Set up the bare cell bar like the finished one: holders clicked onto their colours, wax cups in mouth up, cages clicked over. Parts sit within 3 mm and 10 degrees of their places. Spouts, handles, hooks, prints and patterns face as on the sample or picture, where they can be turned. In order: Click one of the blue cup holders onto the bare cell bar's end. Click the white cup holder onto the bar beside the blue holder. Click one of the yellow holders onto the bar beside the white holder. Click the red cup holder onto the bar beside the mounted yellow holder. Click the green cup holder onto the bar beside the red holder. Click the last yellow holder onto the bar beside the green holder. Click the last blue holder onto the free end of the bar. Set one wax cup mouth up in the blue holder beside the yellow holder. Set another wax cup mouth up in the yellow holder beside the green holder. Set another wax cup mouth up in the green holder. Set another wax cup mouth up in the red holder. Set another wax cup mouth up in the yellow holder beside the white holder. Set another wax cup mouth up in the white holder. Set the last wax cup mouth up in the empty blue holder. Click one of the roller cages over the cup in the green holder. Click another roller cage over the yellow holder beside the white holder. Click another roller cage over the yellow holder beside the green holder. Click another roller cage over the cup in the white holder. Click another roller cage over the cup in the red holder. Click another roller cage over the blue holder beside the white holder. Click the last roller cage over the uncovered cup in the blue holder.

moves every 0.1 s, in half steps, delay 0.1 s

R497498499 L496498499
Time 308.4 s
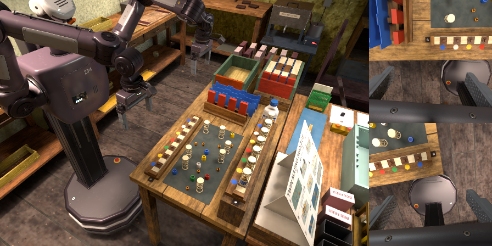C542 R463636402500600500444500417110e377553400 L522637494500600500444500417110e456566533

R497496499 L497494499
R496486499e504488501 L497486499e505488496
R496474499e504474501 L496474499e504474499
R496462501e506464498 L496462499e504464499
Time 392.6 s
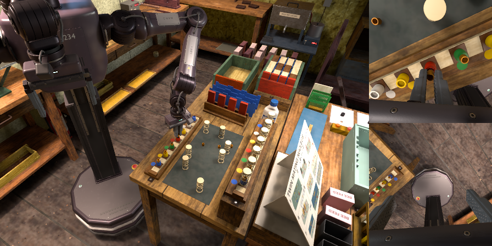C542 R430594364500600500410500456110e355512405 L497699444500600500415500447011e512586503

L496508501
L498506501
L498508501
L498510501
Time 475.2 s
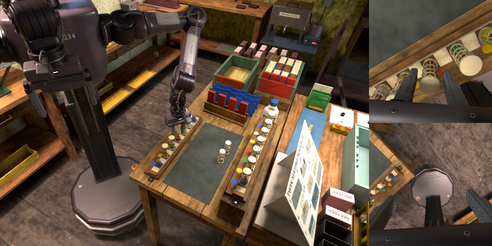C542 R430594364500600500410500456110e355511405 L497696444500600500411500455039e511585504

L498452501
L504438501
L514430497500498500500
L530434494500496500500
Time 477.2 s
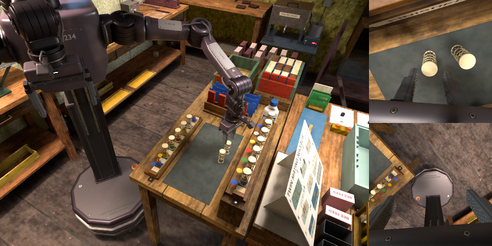C542 R430594364500600500410500456110e355512405 L555695433499600500425500434039e516591487

hold
hold
L498516501e501500485
L498534501
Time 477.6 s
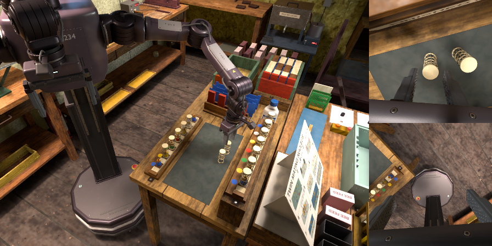C542 R430594364500600500410500456110e355511405 L556697433500600500425500433039e516592485

L497540499
L496538501500500500477
L496524501
L497512503
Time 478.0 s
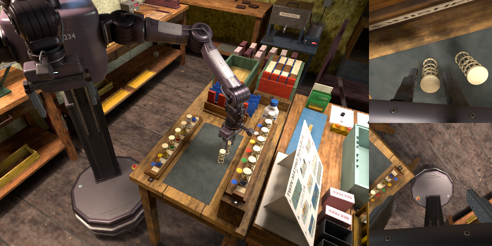C542 R430594364500600500410500456110e355511405 L556705432500600500425500434039e516594482

hold
hold
hold
hold
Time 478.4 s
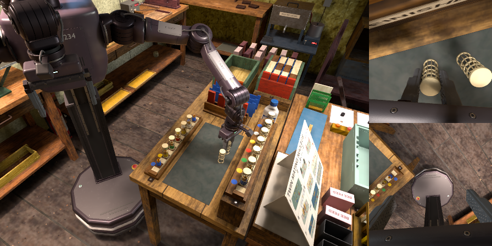C542 R430594364500600500410500456110e355511405 L556706433500600500425500434027e516595481

hold
L490488508
L483474519500502500500
L470452536500504500500
L456436551500506500500
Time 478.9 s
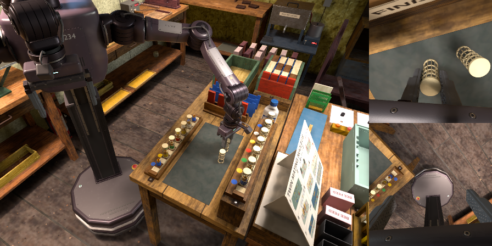C542 R431594363500600500410500456110e355511405 L552700436500600500424500435027e516591489

L448436565500508500500
L442444571500508500500
L441464574500510500500
L441482574501512502500
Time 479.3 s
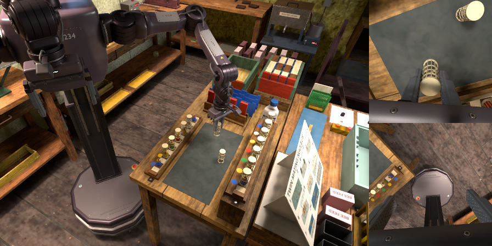C542 R430594364500600500410500456110e355511405 L541689452501600500420500440027e509582508

L440494572501512502500e463476559
L438498572500512500500e457476559
L440498572500510500500e457472553
L441498574500510500500e455468547
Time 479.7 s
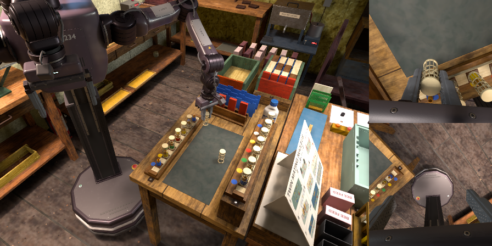C542 R430594364500600500410500456110e355512405 L528688468500600500415500447026e500575522

L446498565500508500500e457470540
L454498556500506500500e461478533
L468498541e473482520
L481500524500502500500e485488512
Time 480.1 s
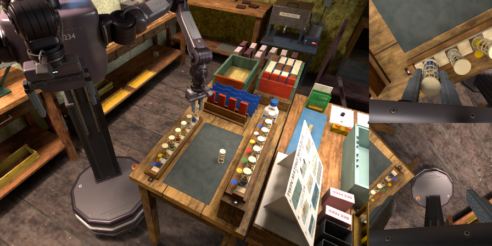C542 R430594364500600500410500456110e355512405 L518688480500600500413500451026e491570530

L489500510
hold
hold
hold
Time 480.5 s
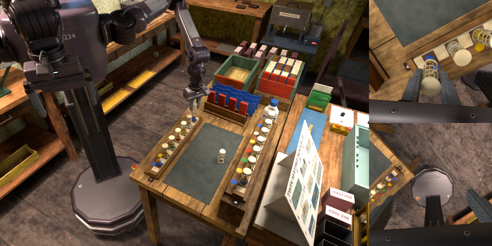C542 R430594364500600500410500456110e355512405 L517688481500600500412500452026e490569530

L499508503
L499518503
L498524501
L498526501
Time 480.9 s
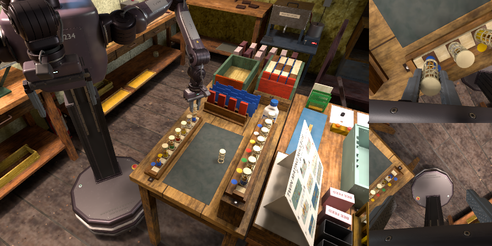C542 R430594364500600500410500456110e355512405 L517692481500600500412500452026e492570529

L498528501
L496524501
L496518501
L497514499
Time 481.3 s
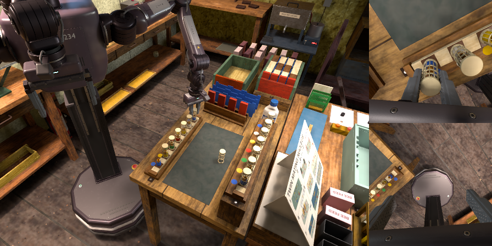C542 R430594364500600500410500456110e355512405 L517697482500600500412500452026e494572527

hold
hold
hold
L498502501
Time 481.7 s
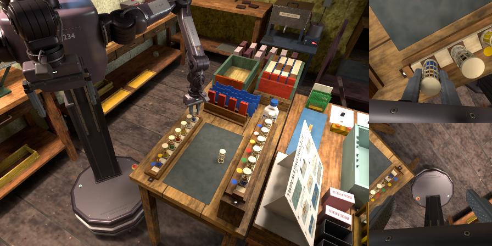C542 R430594364500600500410500456110e355512405 L517698482500600500412500452026e495572526

L498498501500500500513
hold
hold
hold
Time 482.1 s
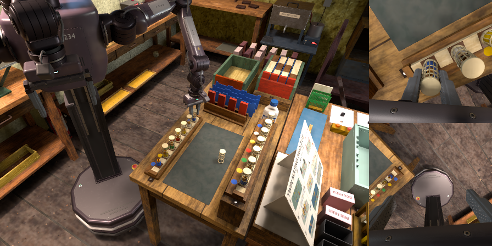C542 R430594364500600500410500456110e355512405 L517698482500600500412500452026e495572526

hold
hold
L496496501
L496488501
L498474501
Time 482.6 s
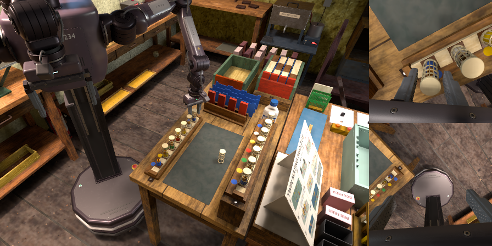C542 R430594364500600500410500456110e355512405 L517697482500600500412500452039e495572527

L498452501
L501436496e472486523
L505440483e482498515
L513452466500498500500e504506499
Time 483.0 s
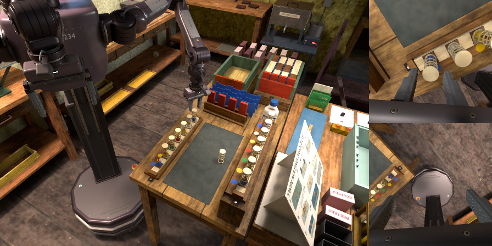C542 R430594364500600500410500456110e355511405 L518687481500600500412500452039e490569530

L525472445500494500500
L536488426500494500500
L539496418500492500500
L540498414500490500500
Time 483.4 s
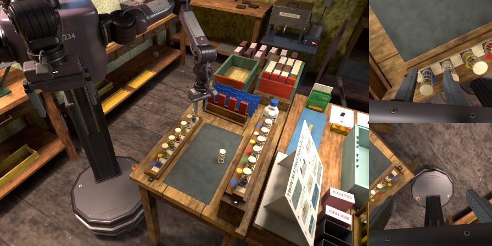C542 R430594364500600500410500456110e355512405 L524681467500600500414500448039e495572526

L538498415500490500500
L538498415500490500500
L540502414500488500500
L540508414499488498500
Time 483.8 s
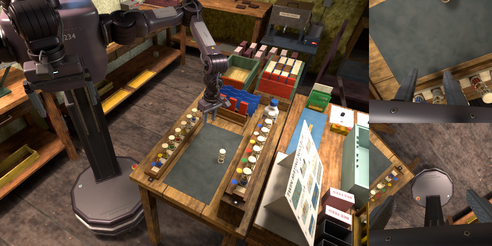C542 R430594364500600500410500456110e355512405 L535682445500600500420500440039e510582507

L540520414499490498500
L541534416500492500500
L535544424500492500500
L530546434499494498500e515528414
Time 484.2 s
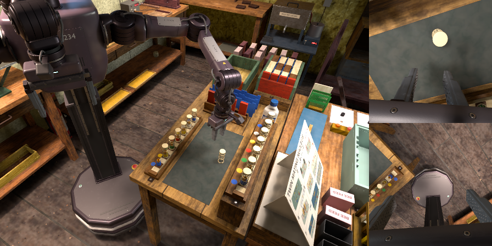C542 R430594364500600500410500456110e355512405 L544689427499600500424500435039e516591488

L521534452e507520434
L514518472499498498500
L502510493
hold
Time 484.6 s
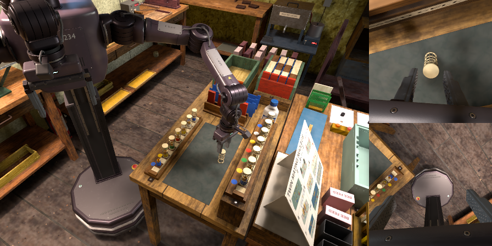C542 R430594364500600500410500456110e355511405 L547695419499600501425500433039e517594479

L498496501
hold
hold
hold
L498516501
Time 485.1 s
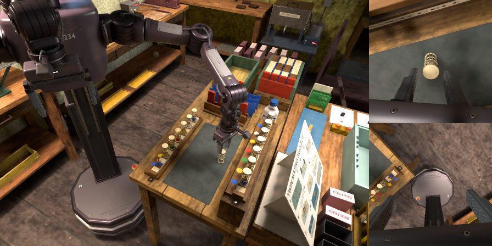C542 R430594364500600500410500456110e355511405 L548695419500600500425500433039e517594479

L498534501
L496542501
L496540501499500498478
L496526501
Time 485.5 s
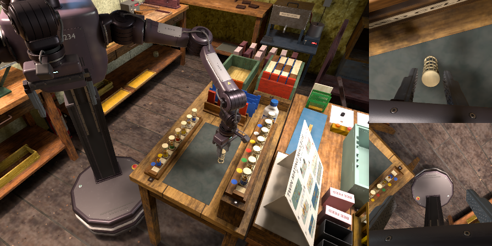C542 R430594364500600500410500456110e355511405 L548703419500600500425500434039e516597476

L498510501
L498502501
L496500501
hold
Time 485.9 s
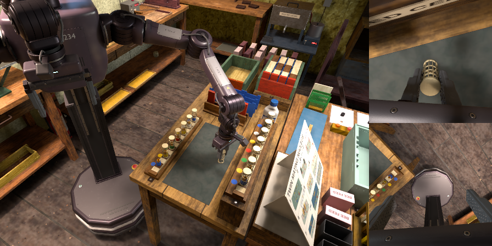C542 R430594364500600500410500456110e355511405 L548705419500600500425500434026e516598475

hold
hold
hold
L487490500
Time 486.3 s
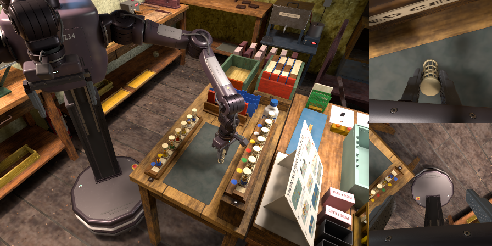C542 R430594364500600500410500456110e355511405 L548705419500600500425500434026e516598475

L473478497
L455454492
L435436491
L420434488
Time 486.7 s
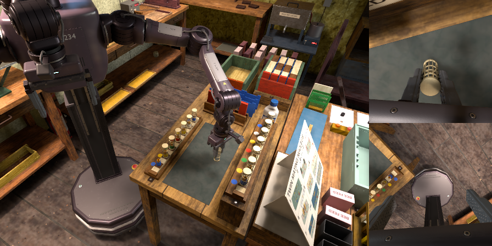C542 R431594364500600500410500456110e355511405 L541699418501600500425500434026e516596479

L411442487501498502500
L408462485
L407480484
L407492484e502502482
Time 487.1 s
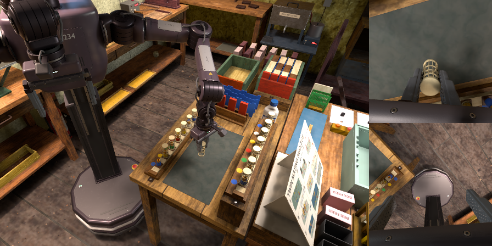C542 R430594364500600500410500456110e355511405 L519688414500600500426500433026e517593483

L408496485e502504476
L408498485e501510472
L406498486
L406498484500498500500
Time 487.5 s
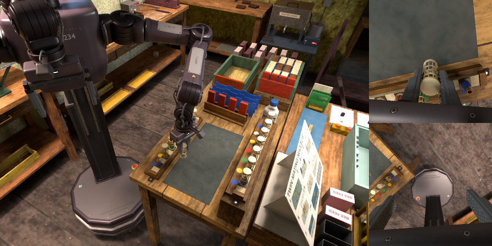C542 R430594364500600500410500456110e355512405 L501688411500600500426500433026e517594479

L408500485
L417500487
L430498488
L451498492e496506465
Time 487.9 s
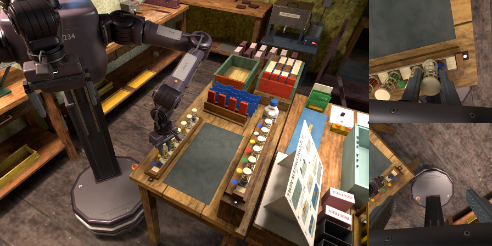C542 R430594364500600500410500456110e355511405 L482688408500600500427500432026e516598470

L469498496e500494475
L485498499
hold
hold
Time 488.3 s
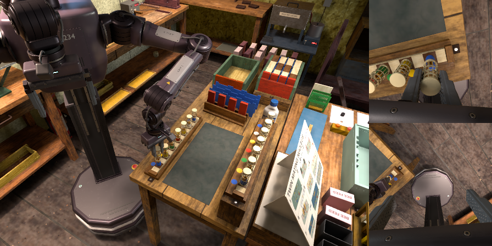C542 R430594364500600500410500456110e355512405 L477688407500600500427500432026e516598465

hold
L498508501
L498518501
L498524501
L498524501
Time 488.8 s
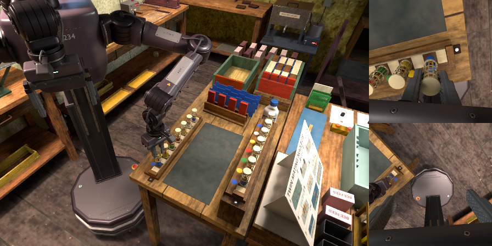C542 R430594364500600500410500456110e355512405 L477691407500600500427500432026e515600464

L498524501
L499524503
L496522501
L496520501
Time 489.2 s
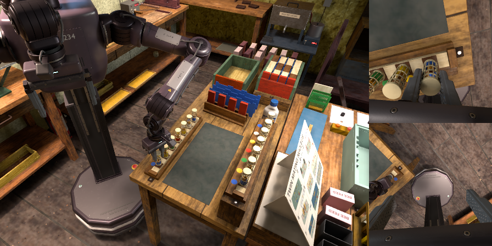C542 R430594364500600500410500456110e355512405 L477696407500600500427500432026e515602464

L498518501
L498522501
hold
hold
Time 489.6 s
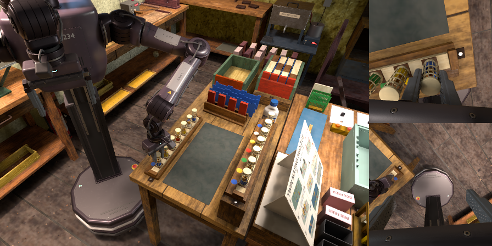C542 R430594364500600500410500456110e355511405 L477698407500600500426500432026e515602463

L498510501
L499502503500500500513
L499498503
hold
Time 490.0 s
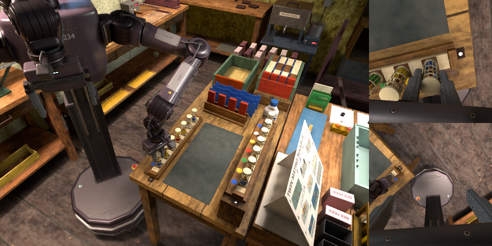C542 R431595363500600500410500456110e356512405 L477698407500600500426500432026e515603464

hold
L496498501
hold
L496496501
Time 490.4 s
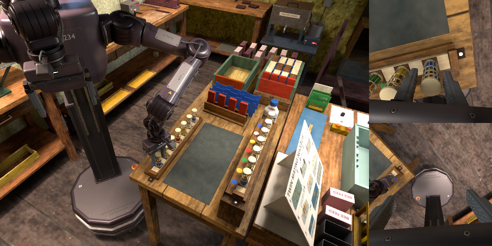C542 R430594364500600500410500456110e355512405 L477698407500600500426500432039e515603464

L498484501
L498470501
L498450501
L498436501e508466499
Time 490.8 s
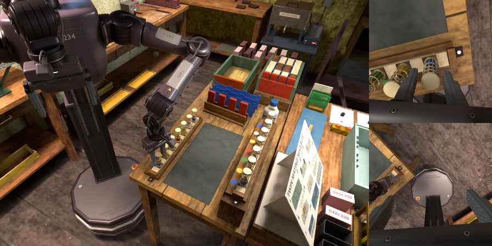C542 R430594364500600500410500456110e355512405 L477691407500600500426500432039e515600465

L498436501e509454495
L496444501e506456492
L496458501e504466494
L498472501e503476497
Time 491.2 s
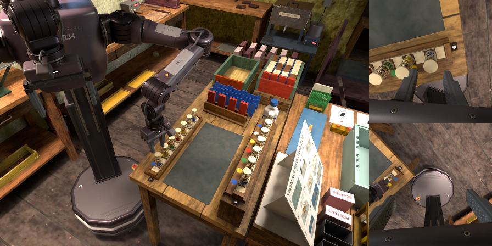C542 R430594364500600500410500456110e355511405 L477679407500600500426500432039e517591464

L498486501
hold
hold
hold
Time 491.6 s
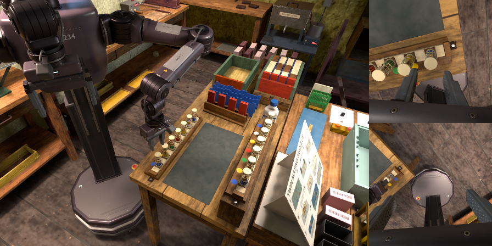C542 R430594364500600500410500456110e355512405 L477678407500600500426500432039e517590464

hold
hold
hold
hold
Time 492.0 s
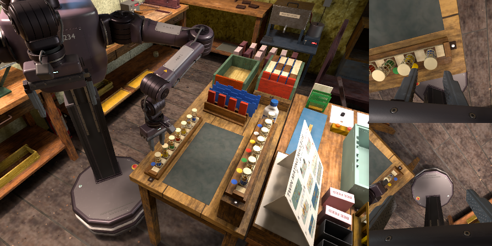C542 R430594364500600500410500456110e355512405 L477678407500600500426500432039e517590464

hold
hold
hold
hold
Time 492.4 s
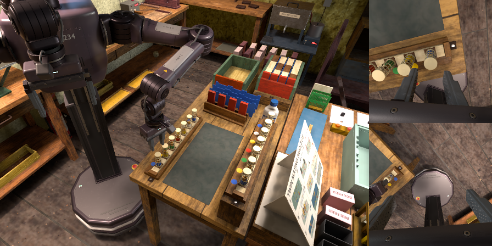C542 R430594364500600500410500456110e355512405 L477678407500600500426500432039e517590464

done
